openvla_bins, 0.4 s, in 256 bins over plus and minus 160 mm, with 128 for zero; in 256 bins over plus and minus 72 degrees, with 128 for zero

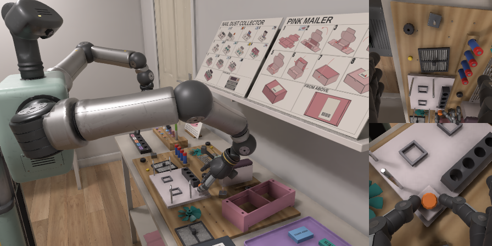R 66 225 1049, -55 67 50, 31 -40 86, 23, tips 0 -22 145, 23 80 145, 0 19 147, -23 85 142. L -144 25 1307, 13 99 10, 93 -16 34, 126, tips 0 76 145, 23 -74 147, 0 -74 147, -23 -74 147. Base. Camera 614, -4 -95 -32

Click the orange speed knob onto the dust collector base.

127 121 125 125 130 123 48 128 129 128 128 142 118 128 128 128 128 136 121 128 128 128 128 128 128 255 128 128 128 128 128 128 128 128 128 128 128 128 128 128 128
